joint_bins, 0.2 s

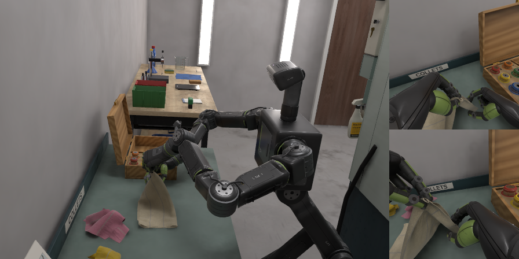R joints 73 40 -94 108 -160 40 -52, 540 -13 50, 16 75 -65, 98 -21 1, 15, tips 15 31 124, 23 60 125, 6 63 125, -10 40 66, -21 39 60. L joints 76 32 -67 105 -128 74 -100, 544 25 149, 3 -42 -91, -100 -5 -1, 0, tips 13 -37 124, 23 -50 125, 5 -51 125, -10 -42 56, -22 -42 51. Torso joints 397. Base. Camera 484 1286 792, -7 -93 -35, -100 5 7

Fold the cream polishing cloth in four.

128 128 128 128 128 128 128 20 129 130 128 128 126 128 128 126 128 128 128 128 128 128 128 128 128 128 128 128 128 128 0 128 128 128 128 128 128 128 128 128 128 128 128 128 128 128 128 128 128 128
